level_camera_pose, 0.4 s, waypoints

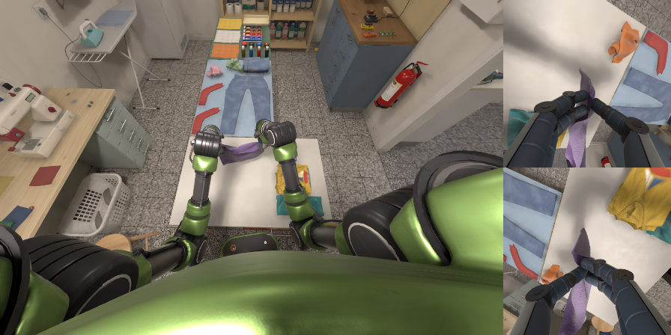R 43 633 450, -8 97 23, 46 24 -85, 0, tips 0 -9 143, 12 0 146, -12 3 145. L -147 630 420, 1 97 25, -21 -24 95, 2, tips 0 12 145, 12 -7 147, -12 -5 146. Base. Head -9 63. Camera 1778, 0 89 45, 100 0 0
R511658363492597523546524415000t500500500i500500500m500500500 L463658355501597525479476595002t500500500i500500500m500500500 B500500500 E500500

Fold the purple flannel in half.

R511653362t500523487i500480488m500482490 L463653355501597525479476595000t500473484i500523487m500521488
